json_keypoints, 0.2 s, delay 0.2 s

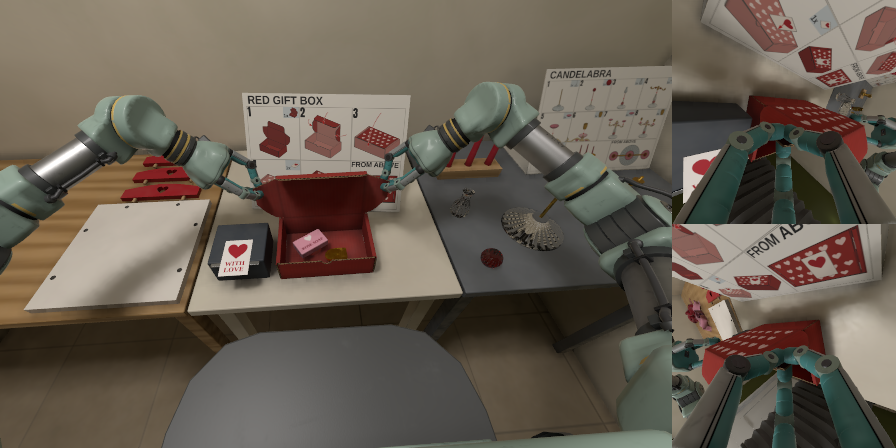R 566 -145 163, 10 66 -75, -69 -50 -52, 0, tips 0 -6 145, 6 2 145, -8 6 146. L 559 142 161, 12 -64 -75, 72 -47 52, 0, tips 0 6 146, 6 -2 146, -8 -6 146. Base. Camera 105 -4 562, 65 -4 -76, -6 -100 0
{"right": {"points": [554.5, -223.3, 252.6, 573.1, -139.7, 167.9, 559.2, -149.6, 157.5], "thumb": [0.0, -6.2, 145.2], "index": [6.0, 1.9, 145.2], "middle": [-7.9, 5.5, 145.6]}, "left": {"points": [544.5, 219.8, 251.7, 566.4, 137.8, 166.3, 552.0, 147.1, 156.0], "thumb": [0.0, 5.9, 145.6], "index": [6.0, -2.2, 145.6], "middle": [-8.0, -5.5, 146.0]}, "base": [0.0, 0.0, 0.000]}

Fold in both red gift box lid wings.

{"right": {"points": [515.0, -208.2, 255.2, 562.2, -133.6, 171.5, 526.0, -140.2, 154.9], "thumb": [0.0, 13.1, 131.8], "index": [-19.2, -11.4, 124.4], "middle": [16.9, -10.1, 125.1]}, "left": {"points": [504.9, 202.8, 253.9, 557.4, 131.3, 170.4, 519.5, 136.1, 153.0], "thumb": [0.0, -14.3, 131.8], "index": [-19.0, 11.3, 124.4], "middle": [18.1, 10.3, 124.8]}}
